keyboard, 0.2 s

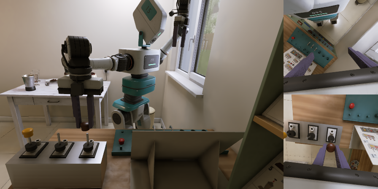R -187 277 451, 0 100 0, 100 0 4, 31. L 246 -7 1023, 0 100 0, 59 0 81, 128. Base. Camera 539, 2 33 94, 100 -5 0

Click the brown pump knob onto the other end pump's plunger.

R> f12 w7 x10
